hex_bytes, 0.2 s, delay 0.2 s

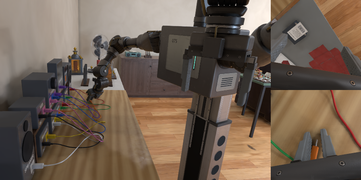R -303 518 1393, -49 74 46, 68 0 73, 20. L 171 120 412, 0 100 0, 77 0 -64, 110. Base. Camera 534, 2 29 96, 100 -6 0

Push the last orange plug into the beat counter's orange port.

79B7D87AE7837FB876B88800800800800800800000800800800
